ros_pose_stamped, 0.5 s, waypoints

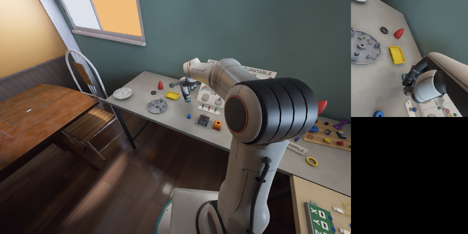R 697 137 104, 4 -19 -98, 96 29 -2, 1, tips 21 57 176, 34 76 177, 8 84 176, -14 61 80, -31 59 73. Camera 21 163 635, 68 5 -73, 8 -100 0
pose: {position: {x: 0.6966, y: 0.1371, z: 0.1044}, orientation: {x: 0.593, y: 0.800, z: -0.063, w: 0.071}}
gripper: {position: 0.0010}
thumb: {thumb_x: 0.0205, thumb_y: 0.0573, thumb_z: 0.1757}
index: {index_x: 0.0337, index_y: 0.0755, index_z: 0.1774}
middle: {middle_x: 0.0080, middle_y: 0.0836, middle_z: 0.1764}
ring: {ring_x: -0.0143, ring_y: 0.0605, ring_z: 0.0796}
little: {little_x: -0.0310, little_y: 0.0590, little_z: 0.0725}

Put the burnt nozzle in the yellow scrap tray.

pose: {position: {x: 0.8050, y: 0.2331, z: 0.0792}, orientation: {x: 0.591, y: 0.791, z: -0.094, w: 0.126}}
gripper: {position: 0.0000}
thumb: {thumb_x: 0.0223, thumb_y: 0.0712, thumb_z: 0.1710}
index: {index_x: 0.0319, index_y: 0.0695, index_z: 0.1750}
middle: {middle_x: 0.0080, middle_y: 0.0756, middle_z: 0.1734}
ring: {ring_x: -0.0148, ring_y: 0.0604, ring_z: 0.0796}
little: {little_x: -0.0303, little_y: 0.0588, little_z: 0.0732}
